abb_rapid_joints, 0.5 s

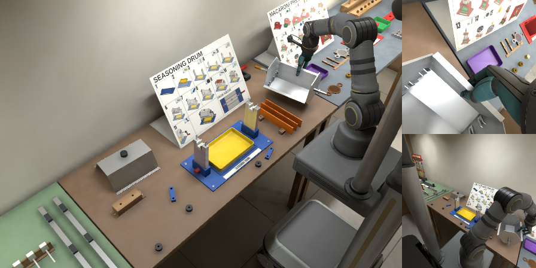R joints 26 25 -4 99 -1 53 49, 435 -189 100, -10 54 -83, 16 -82 -55, 0, tips 13 33 104, 21 42 106, 5 43 105. Torso joints 519. Base. Camera -240 1039 1116, 50 -48 -72, -69 -72 -1
MoveAbsJ [26.0,25.5,-4.3,98.7,-0.6,53.4,49.4], vmax, fine, tool0;
g_MoveTo 0.0;
Set_thumb [13.0,32.6,104.4];
Set_index [21.2,42.4,105.6];
Set_middle [5.1,43.1,105.2];
Set_torso [518.6];
Set_base [0.0,0.0,0.0];

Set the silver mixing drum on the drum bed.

MoveAbsJ [27.7,19.1,-0.3,91.9,-0.7,67.1,30.3], vmax, fine, tool0;
g_MoveTo 0.1;
Set_thumb [17.7,63.9,86.5];
Set_index [14.8,26.2,97.3];
Set_middle [3.3,28.6,96.6];
Set_base [0.0,-0.2,0.0];
